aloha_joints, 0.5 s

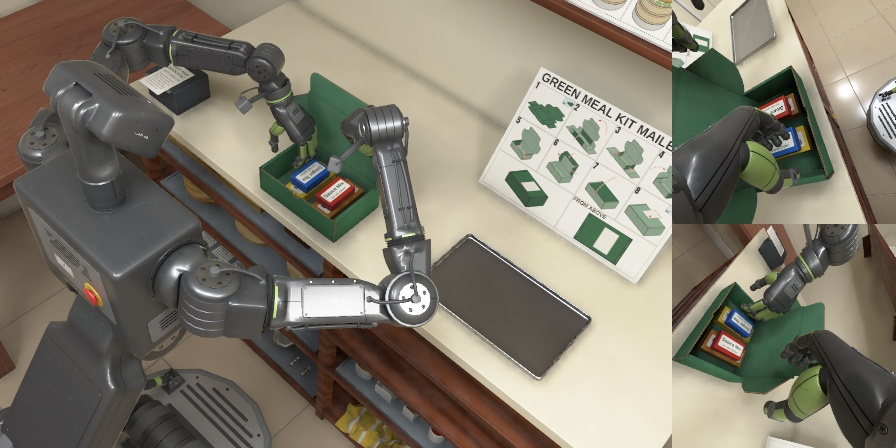R joints 77 43 -47 105 82 -81 -30, 514 -138 1088, 41 -7 -91, 20 98 2, 65, tips 15 7 124, 21 87 125, 4 87 125, -12 87 122, -27 88 110. L joints 96 31 -90 94 100 -70 -14, 476 56 971, -5 24 -97, -24 94 24, 40, tips 15 -20 124, 21 -77 126, 4 -74 125, -12 -75 122, -27 -77 109. Torso joints 387. Base. Camera -324 -769 2084, 50 42 -76, 68 -73 5
[1.673, 0.537, -1.578, 1.635, 1.743, -1.215, -0.243, 0.42, 0.015, -0.020, 0.124, 0.021, -0.077, 0.126, 0.004, -0.074, 0.125, -0.012, -0.075, 0.122, -0.027, -0.077, 0.109, 1.343, 0.744, -0.825, 1.838, 1.439, -1.414, -0.516, 0.68, 0.015, 0.007, 0.124, 0.021, 0.087, 0.125, 0.004, 0.087, 0.125, -0.012, 0.087, 0.122, -0.027, 0.088, 0.110, 0.387, 0.000, 0.000, 0.000]

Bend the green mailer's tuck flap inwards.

[1.756, 0.742, -1.543, 1.817, 1.674, -1.173, -0.245, 0.53, 0.015, -0.014, 0.124, 0.021, -0.080, 0.126, 0.004, -0.080, 0.125, -0.012, -0.080, 0.122, -0.027, -0.082, 0.109, 1.304, 0.794, -0.752, 1.935, 1.388, -1.341, -0.142, 0.67, 0.015, 0.007, 0.124, 0.021, 0.086, 0.125, 0.004, 0.086, 0.125, -0.012, 0.087, 0.122, -0.027, 0.090, 0.109, 0.387, 0.000, 0.000, 0.000]
